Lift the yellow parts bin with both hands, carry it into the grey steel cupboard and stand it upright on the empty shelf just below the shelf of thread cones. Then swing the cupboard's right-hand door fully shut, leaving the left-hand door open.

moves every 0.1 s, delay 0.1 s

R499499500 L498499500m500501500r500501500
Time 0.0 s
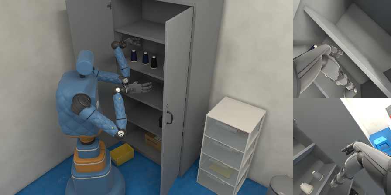C532 R489726665548518586588493452096t517487622i529606624m506607625r482607621e447781589 L477688777598519508509496400096t517513622i529394623m506393625r482393621e451749721

R500500496498498500500t500506502i499494501m500494500r501494500 L497505496501498502500t500495502i499506501m500506500r501506500e498510505
R503503490495494501500t500511502i499489501m500488500r501488500 L495514489503495506500t500489502i499511501m500512500r501512500e494523514
R505505483492490502500t500512501i499489501m500488500r501488500 L494525482504492510500i499511501m500512500r501512500e490534523
R505507478491488502500t500512500i499488500m500488500r501489500 L492533478505490513500t500489500i499512500m500512500r501512500e486539526
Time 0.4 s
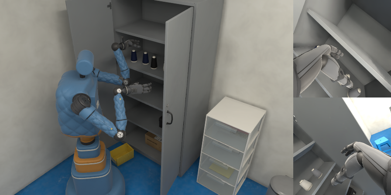C532 R490728661540524588591492460082t517497624i528595625m506597625r483596621e446780581 L476695773595527516516501401083t517504624i528404625m506404625r483404621e448757727

R504510475490487501500t500510500i499488500m500488500r501488500 L492540477506490514500t500490500i499512500m500512500r501512500e483540515
R504512474490486501500t500511500i499489500m500488500r501488500 L492544478506490514500t500490500i499511500m500512500r501512500e480541502
R503516474490486500500t500503500i500500499m500497500r501494500 L492548480505490513500t500488500i500505500m500511500r501510500e476543496
R503519474490486499500t500512500i500496500m500499500r500496500 L492549483505491512500i500505500m500505500r500505500e472543496
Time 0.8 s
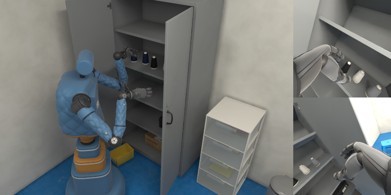C532 R492734650522538590598488481059t517509624i527584625m506584625r484583621e439776561 L473715765584543534530514406058t517492624i527417625m506418625r484418621e439775730

R502523476490486498500t500501500m500497500r500498500 L492551488504492512500t500497500i500504500m500503500r500503500e468542498
R502527477491486497500t500503500i499494500m500495500r500496500 L492551492504493511500t500498500e463541493
R501532477491486496500t500501500m500495500 L491551495503494510500t500493499i500504499m500504499
R500536478491487494500t500511499i500495500m500498500 L490552497502494509500t500499500i500501500m500501500
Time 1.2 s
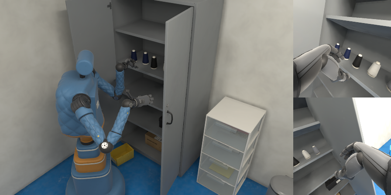C532 R493747639505551586598483505051t517512624i527580625m506581625r484580621e427772545 L469738761571553545537526411048t517486624i526421625m506421624r485421621e423794727

R499539481491487493500t501525496i499487499m500495499 L489552501502495508500t500494500i500504500m500502500
R498543484491488492500t500502500i500498500m500498500 L489551504501496508500t500502500i500499500m500499500e455527507
R498545487491489491500t500492500i500504500m500499500 L488550506500497508500i500499500m500499500e457521508
R497546489492489490500m500502500e485510498 L487550507499497508500e457518505
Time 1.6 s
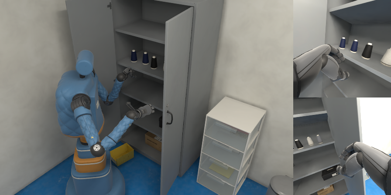C532 R493766631496561579593473525038t517522623i526575624m506578624r485579621e418771538 L464761762561560551539532414045t517484624i526422624m506422624r485421621e403806729

R496547491492490490500 L486551508498497508500e458515503
R496548493492491490500m500501500 L486550508497497508500e459511503
R495547496492492489500 L485549508496498508500e462508502
R494547498492492489500 L485549508494498507500e465506501
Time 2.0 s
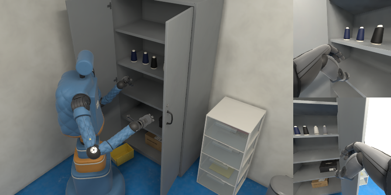C532 R491788628496570571584463541048t517515623i526579625m506579624r485579621e411777539 L458784765552569551539534414047t517485623i526421625m506421624r485421621e385811730

R494548499491493489500 L484550509494497507500e468504499
R494548501491493489500 L484549508493497508500e472502498
R494548503491494489500 L484549507492497509500
R494548505490494489500 L484549507492497509500e480500500
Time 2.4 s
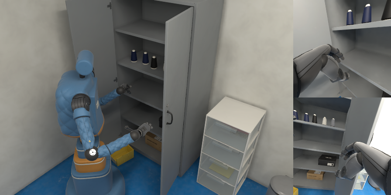C532 R489810627502579562572456554048t517515623i526579624m506579624r485579621e407784544 L451807768541580545539529413047t517485623i526421625m506421624r485421621e371812730

R494548507490495490500 L484549507491497509500e483499504
R494546508490495490500 L485549507491496509500e487499502
R493547510489495490500 L485549507490496509500e491500497
R494547512488496490500 L484549506489496510500e495500495
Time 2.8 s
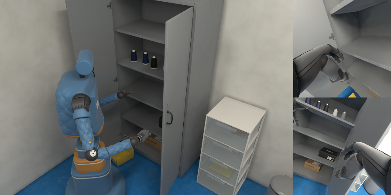C532 R487832630510586550560455566048t517515623i526579625m506579624r485579621e405792551 L444830770527590535540522411047t517485623i526421625m506421624r485421621e365812730

R494546514487496490500 L485549505489495510500e499500495
R494545516487496490500 L485550503488495511500e504500496
R495545517487497491500 L485549502488494511500e508501496
R495545518486497492500 L485548501488493511500e512501497
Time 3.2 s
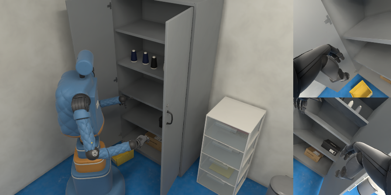C532 R485853637520592533550461577048t517515623i526579625m506579624r485579621e405798559 L437852771509598520545513412047t517485623i526421625m506421624r485421621e366812728

R496544520485497492500 L486548499487493512500
R496543522484497493500 L486546497487493512500
R496541523484497494500 L486544494488493512500
R497539523484497494500 L486542491488492512500
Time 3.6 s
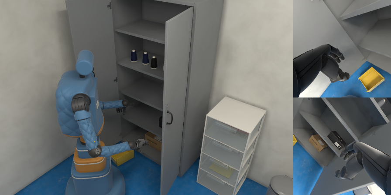C532 R484873645529595513542475587048t517515623i526579624m506579624r485579621e406805574 L430874769490600500553506415047t517485623i526421625m506421624r485421621e373812727

R498536522484498495500 L486540488488492512500
R499532520484498496500 L486538487488492511500
R498526518485498497500 L486532488490493510500
R498520515488498498500 L488525489492495508500
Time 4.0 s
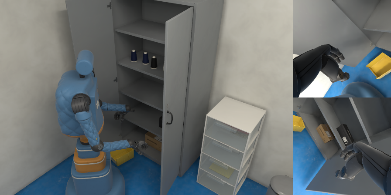C532 R484888654535593492538494592048t517515623i526579624m506579624r485579621e406809593 L424891763474595481562501422047t517485623i526421625m506421624r485421621e385811728

R497512510492499499500 L492515492495496505500
hold
hold
hold
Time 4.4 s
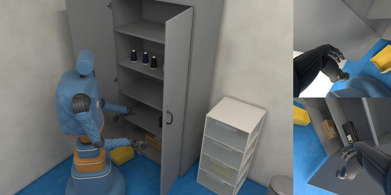C532 R483891656536592485537500593048t517515623i526579624m506579624r485579621e406810599 L422895761471593476565500424047t517485623i526421625m506421624r485421621e388811728

hold
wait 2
R499498499 L499498500
hold
L499498499
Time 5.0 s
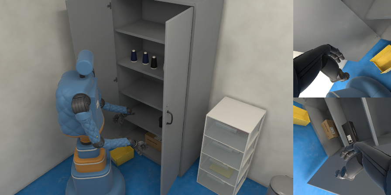C532 R483891656536592486537500593048t517515623i526579625m506579624r485579621e405810599 L422894761471593476565500424047t517485623i526421625m506421624r485421621e388811728

R500498500
hold
L499499500
R499501500 L499501500e499502503
R499504500e500506500 L499504500e499506503
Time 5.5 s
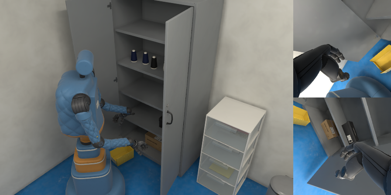C532 R483891656536592486537500593048t517515623i526579625m506579624r485579621e405810599 L422895761471593476565500424047t517485623i526421625m506421624r485421621e388811729

R499508500e501509499 L499507500e500509501
R499510500e502512498 L500510499e501512499
R499513499e502515498 L500514499e501516499
R499517499e502519498 L499517500e500519500
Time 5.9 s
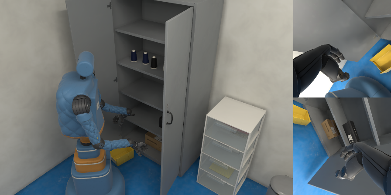C532 R483895656536592486537500593048t517515623i526579624m506579624r485579621e406815598 L421899761471593476565500424047t517485623i526421625m506421624r485421621e388816729

R499520500e502521499 L499519500e501521500
R500522500e504521499 L499522500e502521500
R499525500e505521500 L499525499e504521501
R499523499e503521499 L499522499e502521500
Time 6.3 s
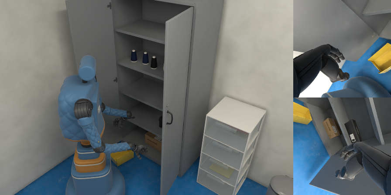C532 R483905656536592486537500593048t517515623i526579625m506579624r485579621e407824597 L421909761471593476565500424047t517485623i526421625m506421624r485421621e388826729

R499520500e502521499 L499519500e501521500
R499518500e502521499 L499519500e501521500
R499519500e502521499 L499519500e502521500
R499518499e501521498 L500517500e501521499
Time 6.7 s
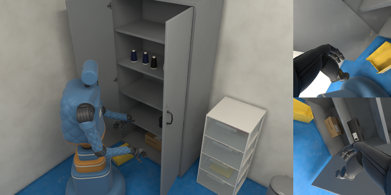C532 R483915656536592486537500593048t517515623i526579625m506579624r485579621e407834597 L421919761471593476565500424047t517485623i526421625m506421624r485421621e388835729

R499518500e501521498 L499518499e501521499
R499518500e501521498 L499518499e501521500
R499519500e502521499 L499519500e501521500
R499519499e502521499 L499519500e501521500
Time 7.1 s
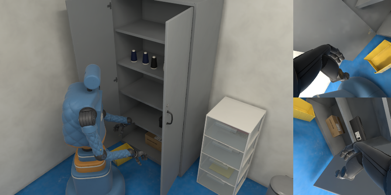C532 R483924656536592486537500593048t517515623i526579624m506579624r485579621e407843596 L421927761471593476565500424047t517485623i526421625m506421624r485421621e388844728

R499518499e501521499 L499518500500500501500e501521500
R499519499e502521499 L499519500e502521500
R500520500500500500500e503521499 L499519500e501521499
R500519500e503521499 L500518500e500521499
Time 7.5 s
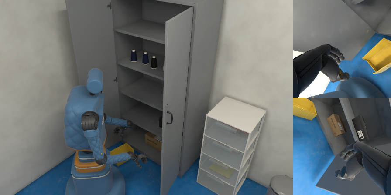C532 R482933656535592485537500593048t517515623i526579624m506579624r485579621e408852595 L421936761470592476565501424047t517485623i526421625m506421624r485421621e388853728

R499518500e501521499 L499518500e500521499
R499518500e501521499 L499519500e500521499
R499518500e502521499 L499519499e500521499
R500519500e503521499 L500520499e501521500
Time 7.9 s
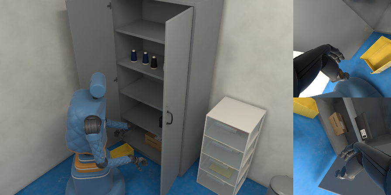C532 R482942656535592485537500593048t517515623i526579625m506579624r485579621e408862594 L421945761470592476565501424047t517485623i526421625m506421624r485421621e388863727

R499520500e502521499 L500519500e501521500
R500519500e502521499 L500518501e501521499
R500517500e501521499 L499518500e500521499
R499519499e502521499 L499519499e501521499
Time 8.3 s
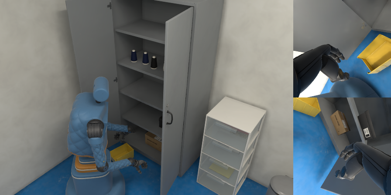C532 R483951656535592486537500593048t517515623i526579625m506579624r485579621e408871594 L421954761470592476565501424047t517485623i526421625m506421624r485421621e388872727

R499519499e502521499 L500519500e501520500
R500519500e502521500 L500519500e501520501
R500520500e503521500 L500520500e501520502
R499518500e502521499 L499518500e500520503
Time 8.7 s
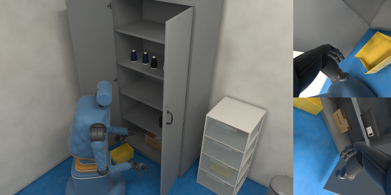C532 R482960656535592485537500593048t517515623i526579625m506579624r485579621e408880593 L421963761470592476565501424047t517485623i526421625m506421624r485421621e388881727

R500517500500500500500e502521499 L500518500e499520503
R499520500e503521500 L500520500e500520504
R500519500e503521499 L499519500e500520504
R500518500e502521499 L499518500e500520502
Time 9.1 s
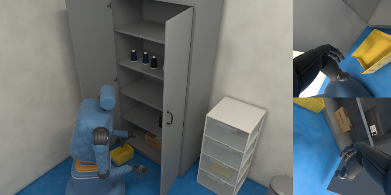C532 R482969656535592485537501593048t517515623i526579625m506579624r485579621e409889593 L421972761470592476565501424047t517485623i526421625m506421624r485421621e387889729

R500519500e502521499 L499519500e501520501
R500519500e502521499 L500520500e502520500
R500519500e502521499 L500520500e502520500
R500519500e502521499 L500519499e502520500
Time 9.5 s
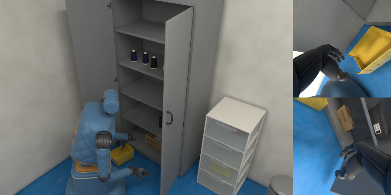C532 R483977656535592485537500593048t517515623i526579625m506579624r485579621e409899592 L421981761470592476565501424047t517485623i526421625m506421624r485421621e387898729

R500518500e502520499 L501518500500500499500e501520500
R500516500e502520498 L501516500e500519499
R500513500e501519498 L500514500e500518499
R500510500500500499500e501514498 L500511500e500514500
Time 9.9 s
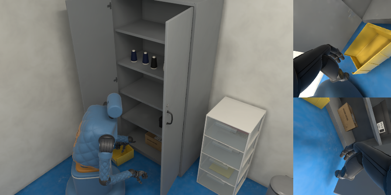C532 R483986656535592485537500593048t517515623i526579625m506579624r485579621e409907591 L421989761471592476565501424047t517485623i526421625m506421624r485421621e387907729

R501506499e502509499 L500507500e501509500
R501503500e503504500 L500503500e502504500
R500501500
L501500500500500499500
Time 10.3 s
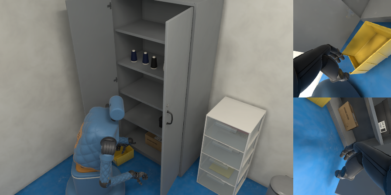C532 R483988656536592485537500593048t517515623i526579624m506579624r485579621e410910591 L421992761471592476565500424047t517485623i526421625m506421624r485421621e387909729

hold
hold
hold
L500512501500501500500t500496500i500504500m500504500r500504500
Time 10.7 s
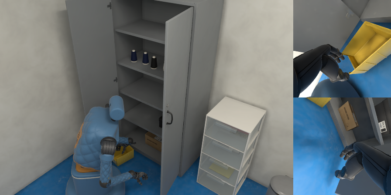C532 R483988656536592485537500593048t517515623i526579625m506579624r485579621e410910591 L422992761471593476565500424047t517485623i526421625m506421624r485421621e387909729

L501525502t500495500i500505500m500505500r500505500e515504511
L501532502500501500500t500495500r500505500e519504520
L501534503t500496500i500505500m500505500r500505500e522504523
L500532502t500496500i500505500m500505500r500505500e524503519
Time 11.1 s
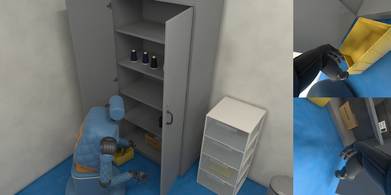C532 R483988656536592485537500593048t517515623i526579624m506579624r485579621e410910591 L422999762471593476563500423037t517480624i526427625m506427624r485426621e394910735

L499526501i500505500r500505500e523502513
L499519500t500496500i500505500m500505500r500505500e520501506
L499513500t500496500i500505500m500505500r500505500e516501502
L500506499t500496500i500505500r500505500e510501500
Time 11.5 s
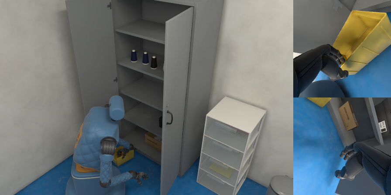C532 R483988656536592485537500593048t517515623i526579625m506579624r485579621e410910591 L422999762471593476564500423027t517476624i525433625m506433624r486433621e403911739

L500501499t500496500i500505500m500505500r500505500e504501500
Lt500496500i500505500m500505500r500505500
Lt500496500i500505500m500505500r500505500
Lt500495500i500505500m500505500r500505500
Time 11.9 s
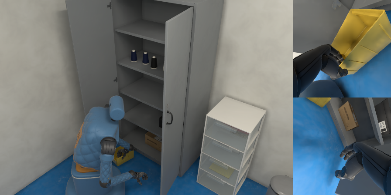C532 R483988656536592485537500593048t517515623i526579625m506579624r485579621e410910591 L422999762471593476564500423016t517472624i525439625m506439624r486439621e403911739

Lt500495500i500505500m500505500r500506500
Lt500495500i500505500m500505500r500506500
Lt500495500i499505500m500505500r501506500
Lt500495500i499505500m500505500
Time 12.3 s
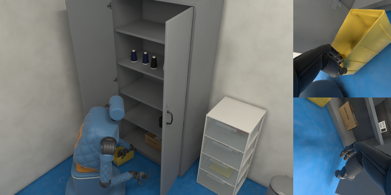C532 R483988656536592485537500593048t517515623i526579625m506579624r485579621e410910591 L422999762471593476564500423004t517466624i524445625m506445625r487446621e403911739

Lt500495500m500504500
Lt500494498i500504498m500501499r500504499
Lt502481492i499511495m500504497r500504498
L499499499500501500500t504469484i499517491m500508495r500506497
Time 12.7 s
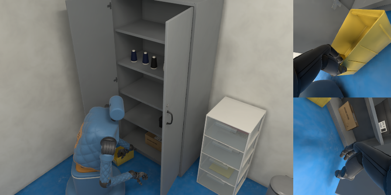C532 R483988656536592485537500593048t517515623i526579625m506579624r485579621e410910591 L422999762471593476563500423000t517463623i524448624m506447624r487448621e403911739

L501499496500503500500t505466482i498519490m500509495r500506497
L502498493500506500500i498520490m500510495
L504498489500509500500
L505499486500512500500
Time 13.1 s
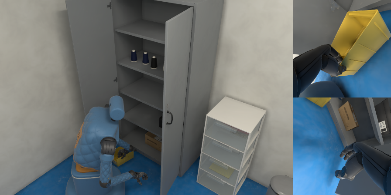C532 R483988656536592485537500593048t517515623i526579625m506579624r485579621e410910591 L423999759469593479556500417000t517461623i524447625m506448624r487450620e402911737

L506499484500515500500i498522489
L507498483500517500500
L508499482500518500500i498523488m500508496r500501500
L508499483500519500500
